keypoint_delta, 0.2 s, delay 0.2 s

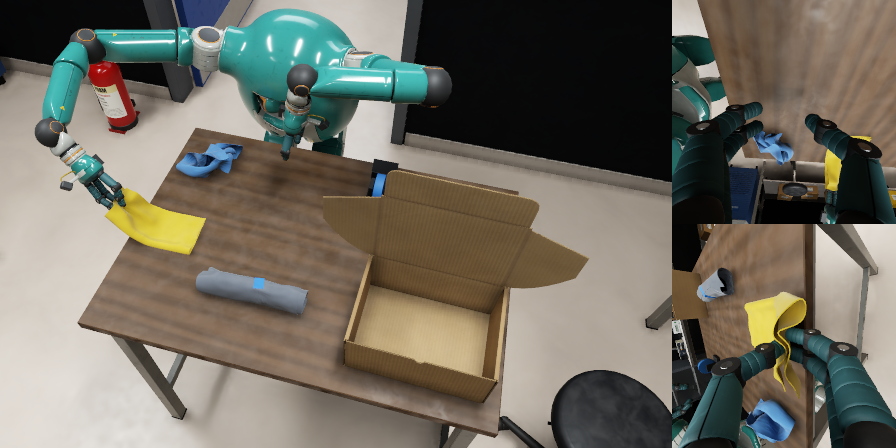R -557 1108 889, 60 70 -38, -69 70 19, 0, tips 0 -5 142, 12 10 145, -12 9 144. L -113 1012 1004, -18 98 9, -27 4 -96, 47, tips 0 32 146, 12 -31 147, -12 -31 147. Base. Camera 1184, 1 80 60, 100 -1 0

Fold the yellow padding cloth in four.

R514481497479521505476517506t500517490i500484492m500485493 L500500500499500496501500504t500500500i500500500m500500500
